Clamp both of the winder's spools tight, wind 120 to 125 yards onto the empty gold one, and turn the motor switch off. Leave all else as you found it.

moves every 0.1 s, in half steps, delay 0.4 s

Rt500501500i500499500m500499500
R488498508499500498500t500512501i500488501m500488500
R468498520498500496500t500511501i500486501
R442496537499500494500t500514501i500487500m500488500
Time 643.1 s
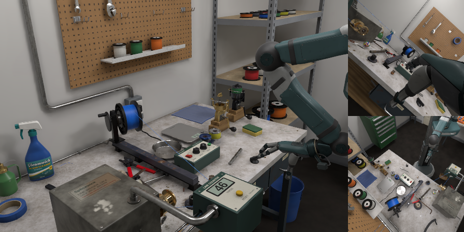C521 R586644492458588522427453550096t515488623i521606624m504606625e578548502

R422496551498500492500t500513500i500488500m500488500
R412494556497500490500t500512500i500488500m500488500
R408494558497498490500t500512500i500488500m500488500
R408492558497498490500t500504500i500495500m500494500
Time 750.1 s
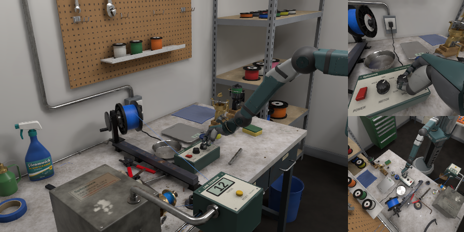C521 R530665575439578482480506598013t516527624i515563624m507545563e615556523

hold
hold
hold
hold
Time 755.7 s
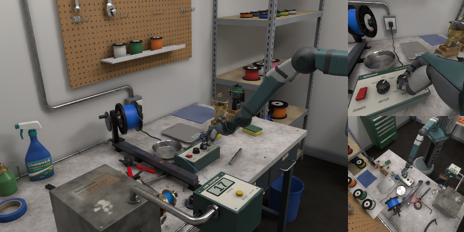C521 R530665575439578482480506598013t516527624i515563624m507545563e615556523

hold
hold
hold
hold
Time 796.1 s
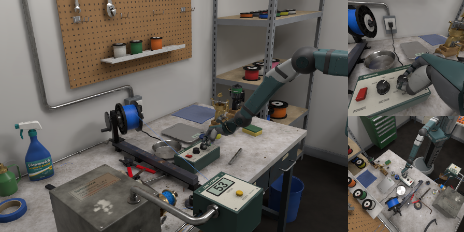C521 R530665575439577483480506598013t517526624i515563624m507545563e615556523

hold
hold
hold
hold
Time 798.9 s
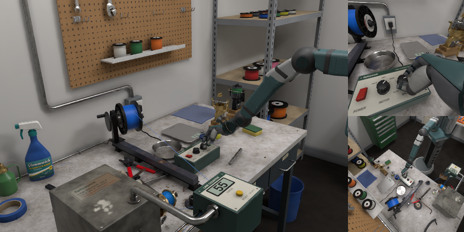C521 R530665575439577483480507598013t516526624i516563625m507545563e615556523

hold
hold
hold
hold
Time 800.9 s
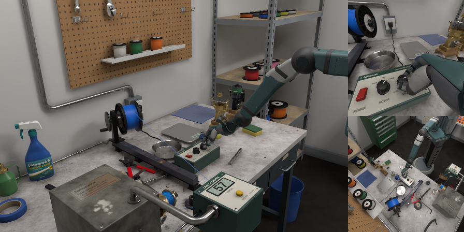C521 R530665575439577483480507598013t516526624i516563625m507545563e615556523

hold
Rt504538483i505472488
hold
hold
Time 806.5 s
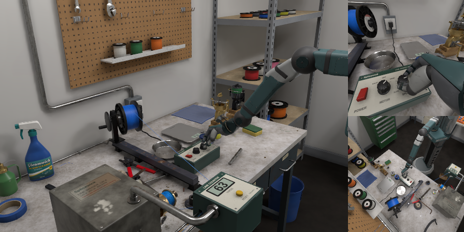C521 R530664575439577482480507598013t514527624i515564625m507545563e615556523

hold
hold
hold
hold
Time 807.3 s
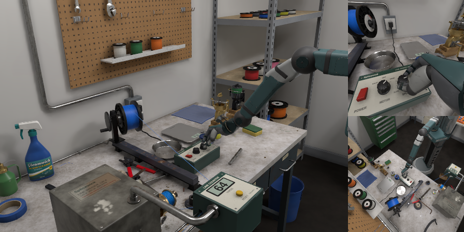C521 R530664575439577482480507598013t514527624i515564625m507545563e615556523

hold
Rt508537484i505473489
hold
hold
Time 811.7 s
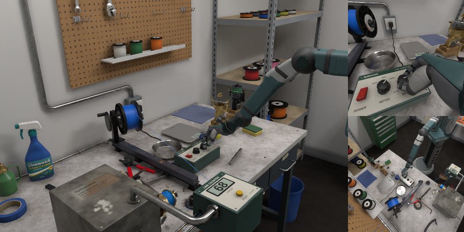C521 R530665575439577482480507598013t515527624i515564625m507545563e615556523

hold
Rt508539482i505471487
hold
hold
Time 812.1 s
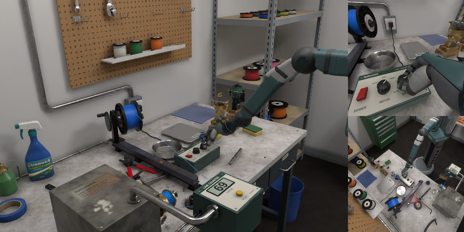C521 R530665575439577482480507598013t515527624i515564625m507545563e615556523

Rt508540480i504468485
Rt508542478i504466483
Rt508543478i505465483
Ri506467484
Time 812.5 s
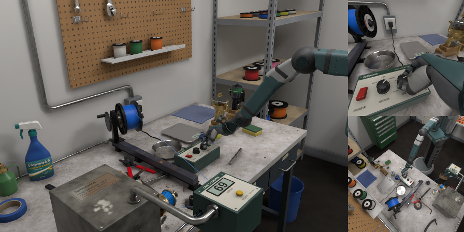C521 R530665575439577482480507598013t517527624i518564625m507545563e615556523

Rt509541479i506468485
Rt509540480i506469486
Rt509539481i506470486
Rt509539482i506471487
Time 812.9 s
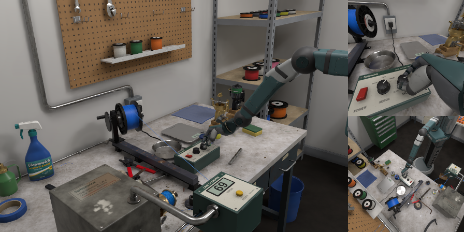C521 R530665575439577482480507598013t516527624i515564625m507545563e615556523

Rt508538482
hold
hold
hold
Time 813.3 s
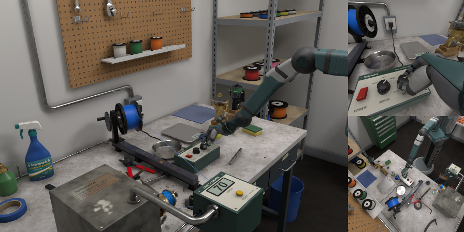C521 R530665575439577482480507598013t515527624i515564625m507545563e615556523

hold
hold
hold
hold
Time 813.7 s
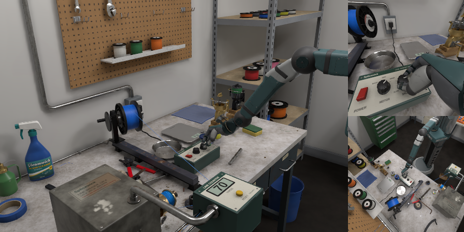C521 R530665575439577482480507598013t515527624i515564625m507545563e615556523

hold
hold
hold
hold
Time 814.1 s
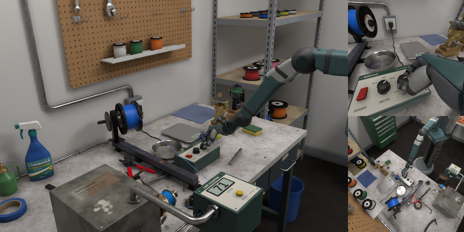C521 R530665575439577482480507598013t515527624i515564625m507545563e615556523

hold
hold
hold
hold
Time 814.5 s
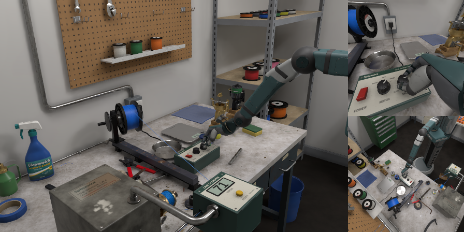C521 R530665575439577482480507598013t515527624i515564625m507545563e615556523

hold
hold
hold
hold
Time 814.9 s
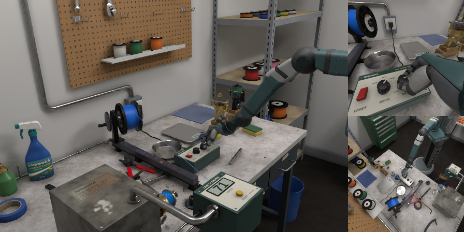C521 R530665575439577482480507598013t515527624i515564625m507545563e615556523

hold
hold
hold
hold
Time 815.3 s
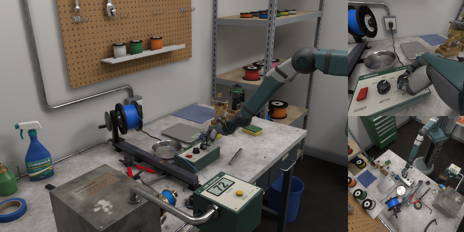C521 R530665575439577482480507598013t515527624i515564625m507545563e615556523

hold
hold
hold
hold
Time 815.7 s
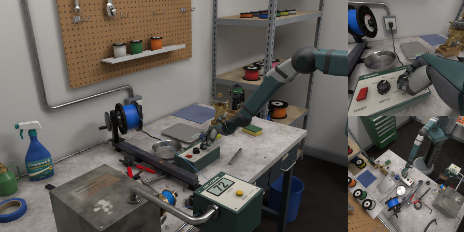C521 R530665575439577482480507598013t515527624i515564625m507545563e615556523

hold
hold
hold
hold
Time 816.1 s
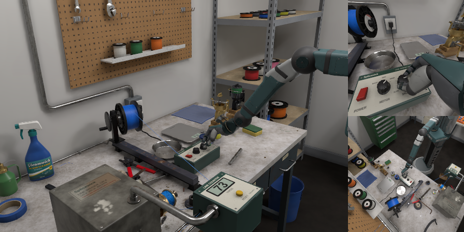C521 R530665575439577482480507598013t515527624i515564625m507545563e615556523

hold
hold
hold
hold
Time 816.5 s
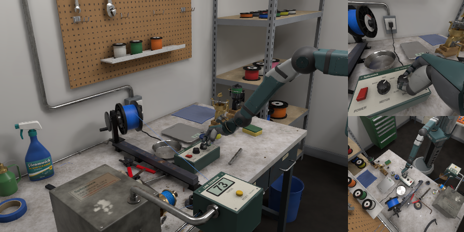C521 R530665575439577482480507598013t515527624i515564625m507545563e615556523

hold
hold
hold
hold
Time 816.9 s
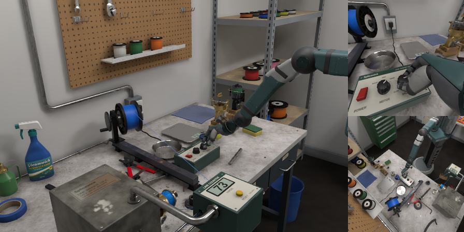C521 R530665575439577482480507598013t515527624i515564625m507545563e615556523

hold
hold
hold
hold
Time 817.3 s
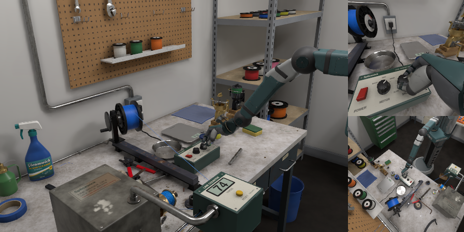C521 R530665575439577482480507598013t515527624i515564625m507545563e615556523

hold
hold
hold
hold
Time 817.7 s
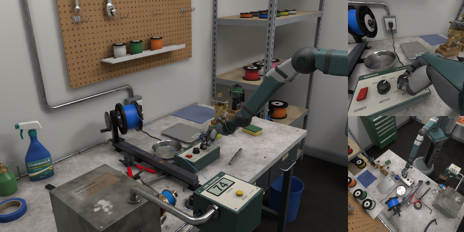C521 R530665575439577482480507598013t515527624i515564625m507545563e615556523

hold
hold
hold
hold
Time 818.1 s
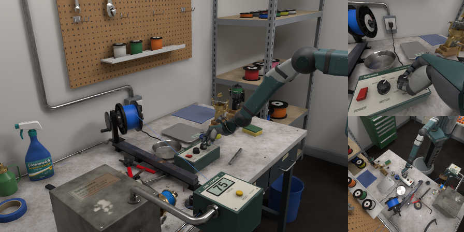C521 R530665575439577482480507598013t515527624i515564625m507545563e615556523

hold
hold
hold
hold
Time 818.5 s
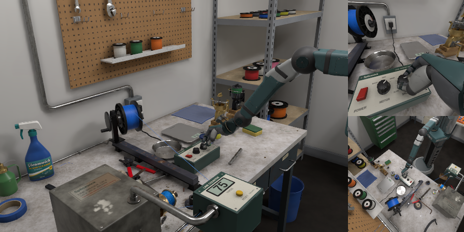C521 R530665575439577482480507598013t515527624i515564625m507545563e615556523

hold
hold
hold
hold
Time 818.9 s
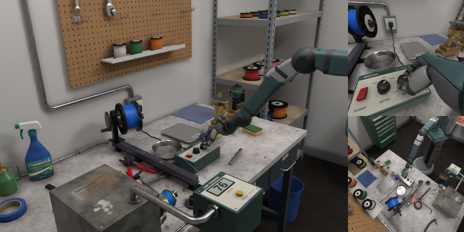C521 R530665575439577482480507598013t515527624i515564625m507545563e615556523

hold
hold
hold
hold
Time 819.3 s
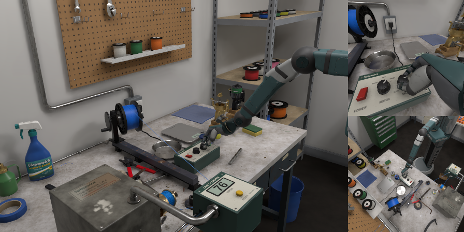C521 R530665575439577482480507598013t515527624i515564625m507545563e615556523

hold
hold
hold
hold
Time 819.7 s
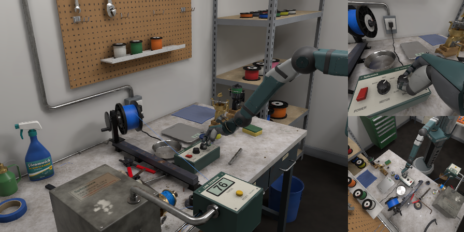C521 R530665575439577482480507598013t515527624i515564625m507545563e615556523

hold
hold
hold
hold
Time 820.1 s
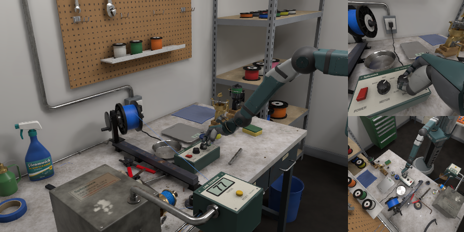C521 R530665575439577482480507598013t515527624i515564625m507545563e615556523

hold
hold
hold
hold
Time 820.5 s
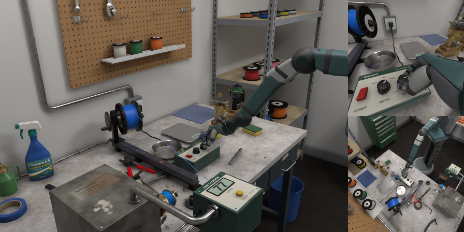C521 R530665575439577482480507598013t515527624i515564625m507545563e615556523

hold
hold
hold
hold
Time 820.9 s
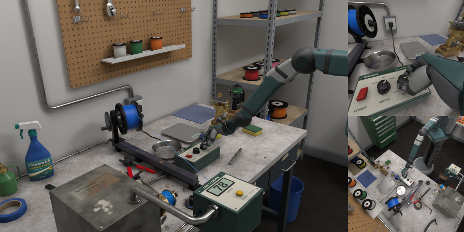C521 R530665575439577482480507598013t515527624i515564625m507545563e615556523

hold
hold
hold
hold
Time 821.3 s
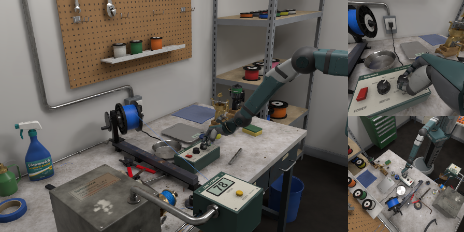C521 R530665575439577482480507598013t515527624i515564625m507545563e615556523

hold
hold
hold
hold
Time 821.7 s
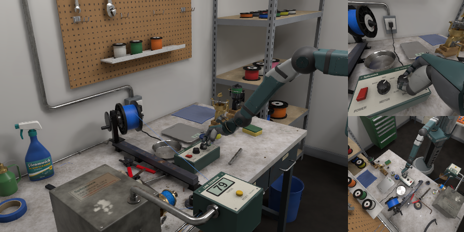C521 R530665575439577482480507598013t515527624i515564625m507545563e615556523

hold
hold
hold
hold
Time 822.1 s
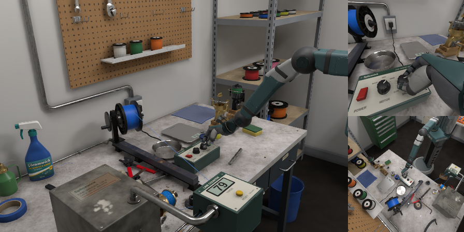C521 R530665575439577482480507598013t515527624i515564625m507545563e615556523

hold
hold
hold
hold
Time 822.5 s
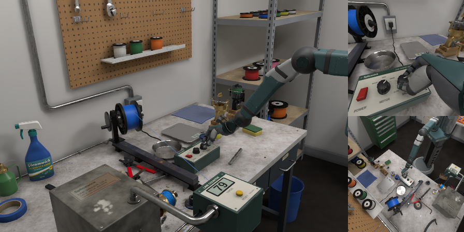C521 R530665575439577482480507598013t515527624i515564625m507545563e615556523

hold
hold
Rt508537483
hold
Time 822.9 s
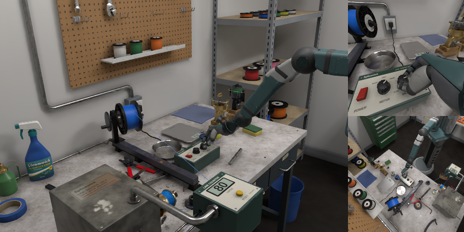C521 R530665575439577482480507598013t515527624i515564625m507545563e615556523

hold
hold
hold
hold
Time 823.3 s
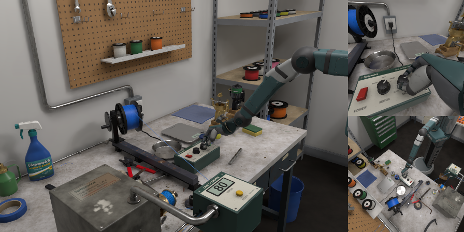C521 R530665575439577482480507598013t515527624i515564625m507545563e615556523

hold
hold
hold
hold
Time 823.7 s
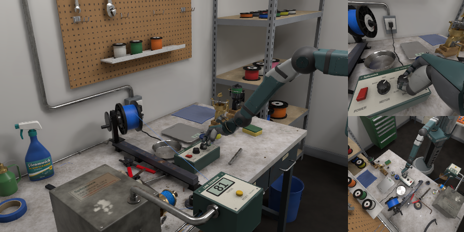C521 R530665575439577482480507598013t515527624i515564625m507545563e615556523

hold
hold
hold
hold
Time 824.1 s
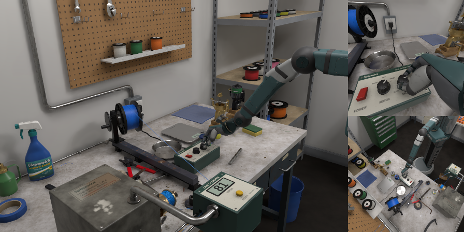C521 R530665575439577482480507598013t515527624i515564625m507545563e615556523

hold
hold
hold
hold
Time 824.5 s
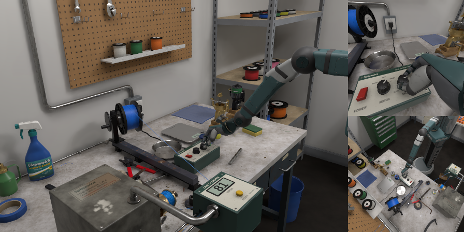C521 R530665575439577482480507598013t515527624i515564625m507545563e615556523

hold
hold
hold
hold
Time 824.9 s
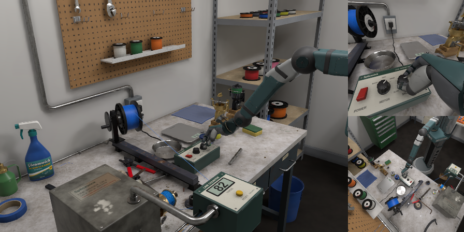C521 R530665575439577482480507598013t515527624i515564625m507545563e615556523

hold
hold
hold
hold
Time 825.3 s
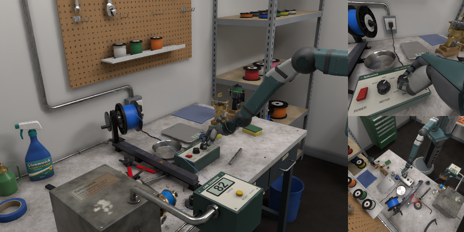C521 R530665575439577482480507598013t515527624i515564625m507545563e615556523

hold
hold
hold
hold
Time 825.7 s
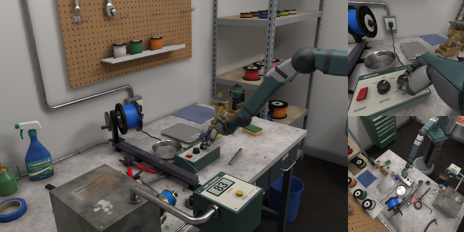C521 R530665575439577482480507598013t515527624i515564625m507545563e615556523

hold
hold
hold
hold
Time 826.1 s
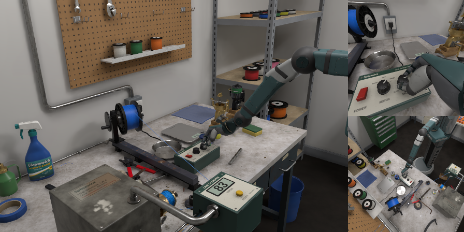C521 R530665575439577482480507598013t515527624i515564625m507545563e615556523

hold
hold
hold
hold
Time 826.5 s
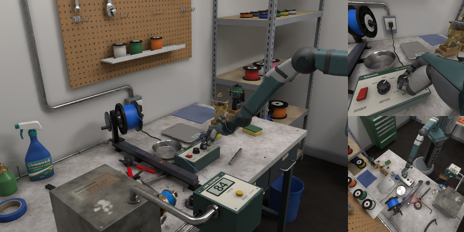C521 R530665575439577482480507598013t515527624i515564625m507545563e615556523

hold
hold
hold
hold
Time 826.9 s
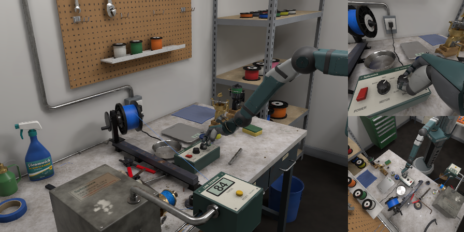C521 R530665575439577482480507598013t515527624i515564625m507545563e615556523

hold
hold
hold
hold
